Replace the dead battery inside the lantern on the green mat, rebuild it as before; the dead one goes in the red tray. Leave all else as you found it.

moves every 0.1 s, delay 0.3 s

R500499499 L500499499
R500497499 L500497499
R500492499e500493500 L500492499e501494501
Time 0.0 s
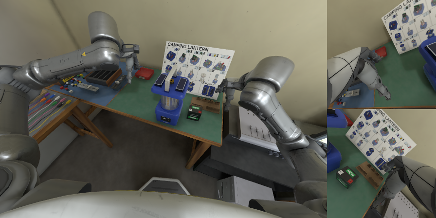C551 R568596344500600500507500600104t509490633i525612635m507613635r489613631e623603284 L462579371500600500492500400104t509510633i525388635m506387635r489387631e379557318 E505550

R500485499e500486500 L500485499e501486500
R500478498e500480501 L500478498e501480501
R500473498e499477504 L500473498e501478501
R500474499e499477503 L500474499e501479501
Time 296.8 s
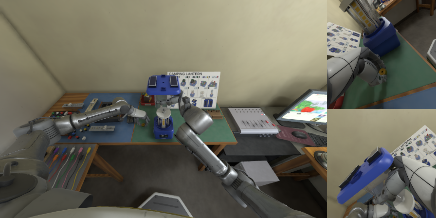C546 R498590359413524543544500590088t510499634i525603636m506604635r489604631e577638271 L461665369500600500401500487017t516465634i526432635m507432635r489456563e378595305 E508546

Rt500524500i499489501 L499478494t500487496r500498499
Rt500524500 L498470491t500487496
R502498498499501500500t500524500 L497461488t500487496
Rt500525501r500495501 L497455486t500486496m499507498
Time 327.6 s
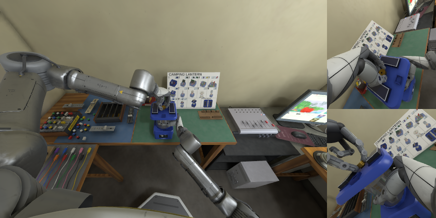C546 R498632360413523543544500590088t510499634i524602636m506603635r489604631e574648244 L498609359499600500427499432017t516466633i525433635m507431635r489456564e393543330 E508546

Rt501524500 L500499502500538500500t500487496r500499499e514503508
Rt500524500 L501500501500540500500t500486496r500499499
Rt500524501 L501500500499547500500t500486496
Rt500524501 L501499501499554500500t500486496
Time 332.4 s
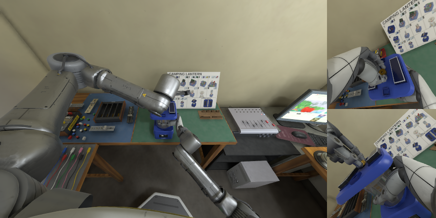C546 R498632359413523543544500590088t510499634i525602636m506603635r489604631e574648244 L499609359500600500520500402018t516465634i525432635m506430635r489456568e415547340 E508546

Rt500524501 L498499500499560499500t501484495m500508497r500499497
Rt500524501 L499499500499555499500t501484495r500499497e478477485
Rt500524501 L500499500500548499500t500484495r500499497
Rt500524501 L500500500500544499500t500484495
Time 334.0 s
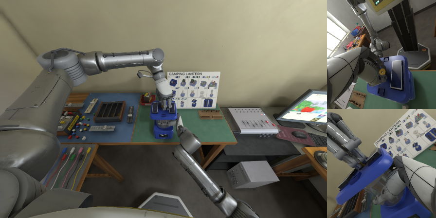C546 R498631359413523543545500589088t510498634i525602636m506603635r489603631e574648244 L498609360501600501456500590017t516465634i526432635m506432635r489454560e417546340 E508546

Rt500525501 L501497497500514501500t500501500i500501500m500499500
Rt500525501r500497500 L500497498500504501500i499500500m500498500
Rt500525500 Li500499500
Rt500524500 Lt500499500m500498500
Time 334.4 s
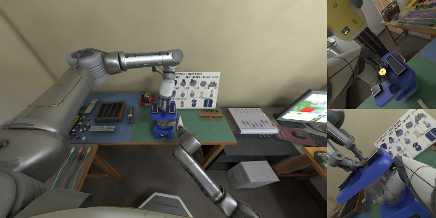C546 R498632359413523543545500590088t510498634i525602636m506603635r489603632e574648243 L498609360501600500521500598017t516466634i526431635m506433635r489454560e433546343 E508546

Rt500524500r500496500 Lt500501500i500498500m500497500
Rt500524501 Lt500502499i500498500m500498500
Rt500524501
Rt500524501 L500498498500494500500
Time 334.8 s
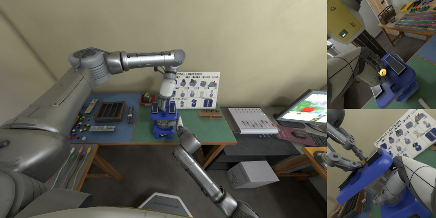C546 R498632359413523543545500590088t510499634i525602636m506603635r489604631e574648244 L499608360500600500524500597022t515468634i526430635m506431635r489454560e434546344 E508546

Rt500525501 L499496497500479500500t500501500r500502505e486494498
Rt500525501r500496501 L499496496501463500500t500501501i500499500m501499501r500503507
Rt500525501 L498496497501451500500r500502507
Rt500525501 L498498498500445499500e453494490
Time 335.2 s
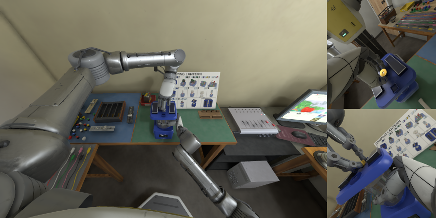C546 R498632359413523543545500590088t510498634i525602636m506603635r489603631e574648244 L499608359500600500521500598025t515470633i526428635m506429635r489454560e433545343 E508546

Rt500525501 L499499499500442499500
Rt500525501r500497500 L499499499500442499500e450486482
Rt500525501 L500499499500441498500
Rt500524500 L500499499501445498500r500500501e464473480
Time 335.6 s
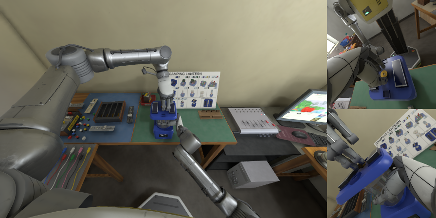C546 R498631359413523543544501590088t510498634i525602636m506603635r489603632e574648244 L498607359499600501468499595028t515472634i526427635m507428636r489456567e418542341 E508546

Rt500524500r500496500 L500499499501454499500r500500502e479466483
Rt500524501 L500498499501462499500r500500503e492463487
Rt500524501 L501499499501466499500
Rt500524501r500495501 L501499497501467499500e488497493
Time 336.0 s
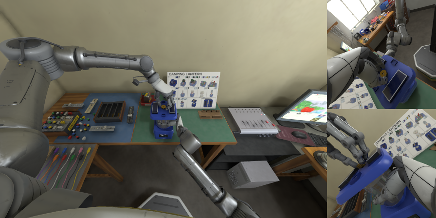C546 R498632359413523543544500590088t510499634i525602636m506603635r489604631e574648244 L498608359498600500405498531027t515471634i526427635m507428636r489456568e401533333 E508546

Rt500524501 L501500495500467499500e480529497
Rt500524501 L500500497501466499500e482546501
Rt500524501r500496500 L500500499501460499500
Rt500524501 L501500500502451499500
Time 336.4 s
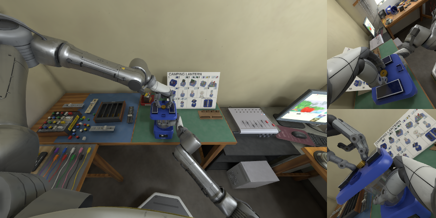C546 R498632360413523543544500590088t510499634i525602636m506603635r489604631e574648244 L498607359498600500402498479027t515471634i526427635m507428636r489456571e397523329 E508546

Rt500524501 L502501499502448499500t501496500i500504500m500504500
Rt500524501 L502503499502451500500t501494500i500505500m500506500
Rt500524501 L501504499501464500500t501495500i500505500
Rt500524501 L501502498501482501500t500497499i500501500m500502499
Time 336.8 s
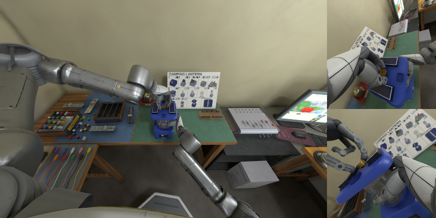C546 R499632359413523543544500590088t510499634i525602636m506603635r489604631e574648244 L498608359499600499430499429027t515471634i526427635m507428636r489456571e394539330 E508546

Rt500524501 Lt501491497i499502499m499504497r500500498e508498503
Rt500524501e500501502 Lt501486495i499505498m499507496r500500497
Rt500524501r500495501 L499500499500509500500t501487496i499506498m500508497r500500497
Rt500524501 L500499500500524500500t500488496i499507498m500509497r500500497
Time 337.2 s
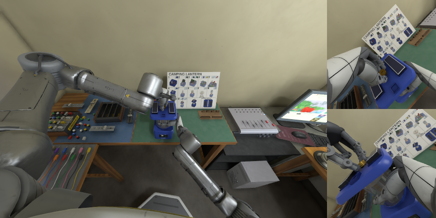C546 R498632359413523543544500590088t510498634i525602636m506603635r489603631e574648244 L498609359500600500474500404020t516467635i526431636m507430636r489456571e402545335 E508546

Rt500524501 L499499499500540500500t501486496i499508498m500510497r500500497
Rt500524501r500496500 L498500499499551500500t501486496i499507498m500509497r500500497e472484483
Rt500524501 L499500499499552500500t501486496r500499497
Rt500524501 L501499499500546499500t500486496r500499497e497466493
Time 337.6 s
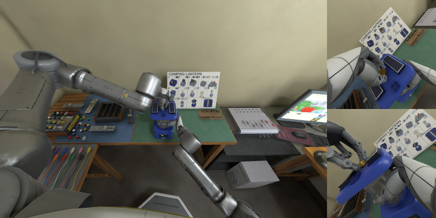C546 R498631360413523543544500590088t510499634i525602636m506603635r489603631e574648244 L498609359500600500460500408018t516465633i526432635m507431635r489456567e399543334 E508546

Rt500524500 L501499499500541499500t500487496r500499497
Rt500524500 L500499500499537500500t500486496r500499497
Rt500524501 L500499500500535500500t500486496e520481506
Rt500524501r500495501 L501499499500534500500t500486496m500507498r500499499
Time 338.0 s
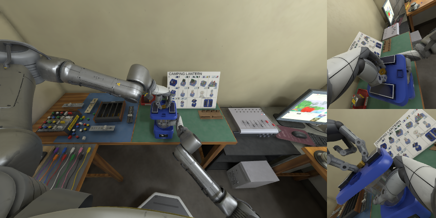C546 R498631359413523543544500590088t510498634i525602636m506603635r489603631e574648244 L498609359499600500410499456017t516465634i526432635m506432635r489455563e393534329 E508546

Rt500524501 L501499499500536500500t500486496m500506498
Rt500524501 L501499499499544501500t500486496e519534517
Rt500524501r500496500 L501499498499554501500t500488496m500503498
Rt500525501 L502499496499558501500t499492497i498509497m500501499e544528522
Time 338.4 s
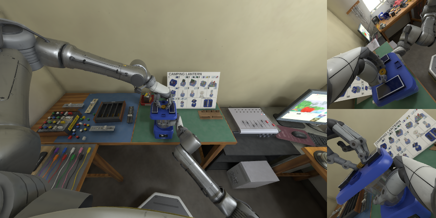C546 R498632360413523543545500589088t510499634i525602636m506603635r489604631e573648244 L498609360500600501400500505017t516465634i526431635m506433635r489454561e398526330 E508546

Rt500524501 L501499496499559501500t499490497i498510497e551521520
Rt500524501 L501499497499559501500t499487496m501502499e554515516
Rt500525501 L501499498500558501500t500485496m501504499
Rt501525501 L502499499500552502500t500484495e550506509
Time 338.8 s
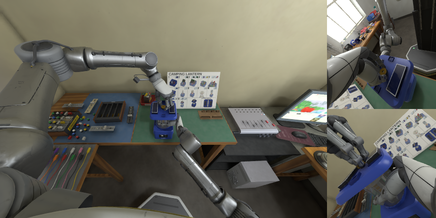C546 R498632359413523543545500589088t510498634i525602636m506602635r489603631e574648243 L498609360500600501428500569017t516465634i526430635m506434634r489454560e409539337 E508546

Rt501525501 L500499499500544502500t500488496i499507498m500503499
Rt501525501 L500498498501527502500t500496499i500502500m500501500
Rt501525501 L499498499t500501500i500501500m500499500
Rt501525501 L498498499501502501500t500501500i500500499m500498500
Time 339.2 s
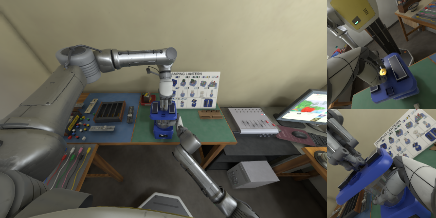C546 R498631359413523543545501589088t510498634i525602636m506602635r489603631e573648243 L499609359501600500500500600017t516466634i525431635m507434634r489454560e429543343 E508546

Rt501525501 Lt500501500i500500499m500498500
Rt501525501 Lt500501500i500499500m500498500
Rt501525501 Lt500502500i500498501m500497500
Rt501525501 Li500498500
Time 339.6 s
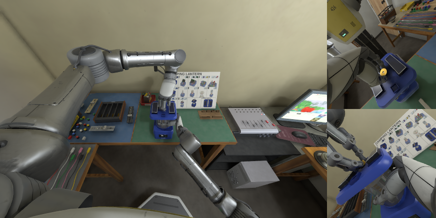C546 R498632359413523543545501589088t510498634i525602636m506602635r489603631e573648244 L499608359500600500524500597020t516468634i525430635m507433634r489454560e434543343 E508546

Rt501525501r500496501 Lt500501500i500499500
Rt501525501 Lt500501500m500498500r500502505
Rt501525501 Lt500501500r500501506
Rt501525501r500497500 L500494499m500499501r500501506
Rt501525501 L500486499t500501500m500499501r500501506
Rt501525501 L500476502500498500500t499504500i500497500m500496500
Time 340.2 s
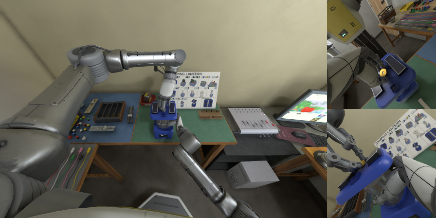C546 R498632359413523543545501590088t510498634i525602636m506602635r489603631e574648244 L499608360500600500524500597025t515470634i525428635m507429634r489455562e435543344 E508546

Rt501525501r500496500 L500468508500495500500r500501503e505481499
Rt501525501 L499471519500490500500
Rt501525501 L498483531500483500500
Rt501525501 L497495538500477500500
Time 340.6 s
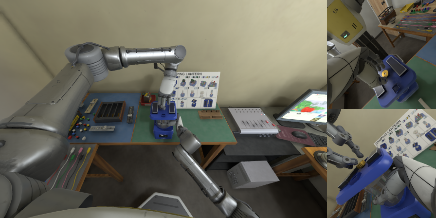C546 R498632359413523543545501589088t510498634i525602636m506602635r489603631e574648244 L499603360500600500523500597028t515472634i525427635m507427635r489456570e434541343 E508546

Rt501525501 L497500538500473500500
Rt501524501 L496503534501471500500e506504501
Rt501524501 L496504530501471500500
Rt501525501 L495506527501471500500
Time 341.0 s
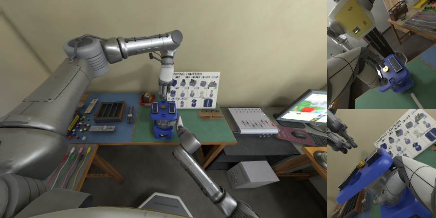C546 R498632359413523543545501590088t510498634i525602636m506603635r489603631e574648244 L498595372500600500500500600034t514474634i525425635m507424635r489457571e437537343 E508546

Rt501525501 L495510524501471500500
Rt501525501 L495515521502471500500
Rt501524501 L496521518502471500500e486508500
Rt501525501 L496529515501471499500
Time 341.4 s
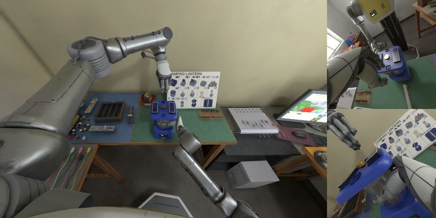C546 R498631359413523543545501590088t510498634i525602636m506603635r489603631e574648244 L496597385500600499460501592034t514474634i525425635m507424635r489457571e437539343 E508546

Rt501525501 L497536512501471499500
Rt501525501 L498545508501471500500
Rt501525501 L499551505501472500500e480521498
Rt501525501 L500554502501474499500e483520497
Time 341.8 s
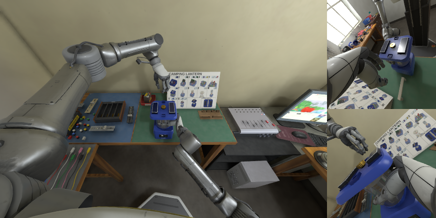C546 R498632359413523543545500590088t510498634i525602636m506603635r489603631e574648243 L494606394499600500426500567034t514474634i525425635m507424635r489457571e431543343 E508546

Rt501525501 L500555501501475499500e487521497
Rt501525501 L500551500501478499500
Rt501525501 L501544499501481499500
Rt501525501 L501535498501485500500
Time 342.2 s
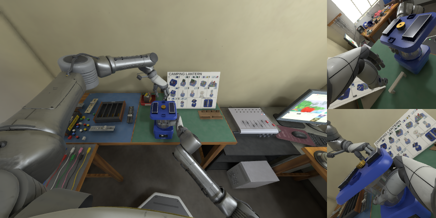C546 R498631359413523543545500590088t510498634i525602636m506603635r489603631e574648244 L494626397499600499406499533034t514474634i525425635m507424635r489457571e423550342 E508546

Rt501525501 L501525498501489500500
Rt501525501r500495501 L501515498501494500500
Rt501525501
Rt501525501 L500501498
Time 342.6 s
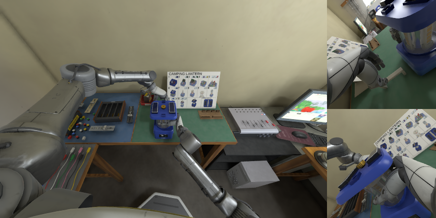C546 R498631359413523543545500590088t510498634i525602636m506603635r489603631e574648244 L494644398500600499400500505034t514474634i525425635m507424635r489457571e419557341 E508546

Rt501525501r500496500
Rt501525501
Rt501525501 L501499498
Rt501525501 Le495517496
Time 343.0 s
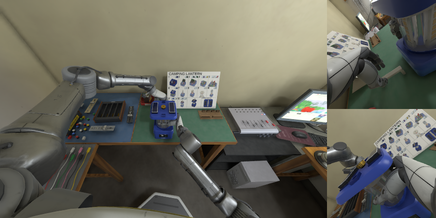C546 R498631359413523543545500590088t510498634i525602636m506603635r489603631e574648244 L494648398500600500400500500034t514474634i525425635m507424635r489457571e419559341 E508546

Rt501525501 Le491530493
Rt501525501 Le492535492
Rt501525501 Le495535491
Rt501525501 Le498537490
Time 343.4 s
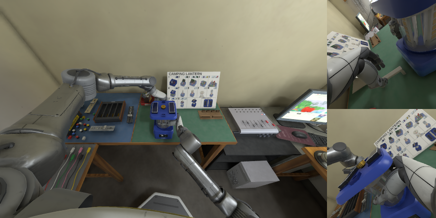C546 R498631359413523543544500590088t510498634i525602636m506603635r489603631e574648244 L494649398500600500400500500034t514474634i525425635m507424635r489457571e418561340 E508546

Rt501525501 Le501536490
Rt501525501 Le505535490
Rt501525501 Le508534489
Rt501525501 Le508524492
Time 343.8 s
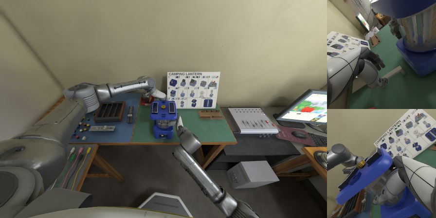C546 R498632359413523543544500590088t510498634i525602636m506603635r489603631e574648244 L494649398500600500400500500034t514474634i525425635m507424635r489457571e414576336 E508546

Rt501525501
Rt501525501
Rt501525501
Rt501525501
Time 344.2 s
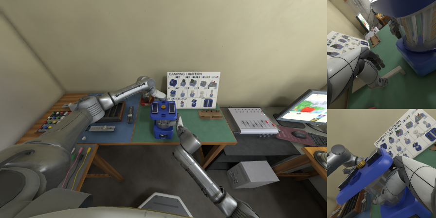C546 R498632359413523543545500590088t510498634i525602636m506603635r489603631e574648244 L494649398500600500400500500034t514474634i525425635m507424635r489457571e416589332 E508546

Rt501525501 L500500499500499500500
Rt501525501 L500506500500498500500
Rt501525501 L501512500500498500500
Rt501525501 L501515499
Rt501525501 L501515499t500498500i500502500m500501500
Rt501525501 L500514499t501495500i500505500m500504500
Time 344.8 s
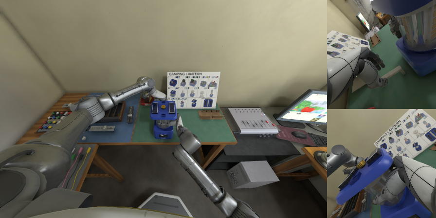C546 R498632359413523543545500590088t510498634i525602636m506603635r489603631e574648244 L494650398500600500400500499034t514474634i525425635m507424635r489457571e416590332 E508546

Rt501525501 L501511498
Rt501525501 L500506498501499500500t501496500i500505500m500504500
Rt501525501 Lt501497500i500505500m500504500
Rt501525501 L500499499t500497500i500505500m500504500
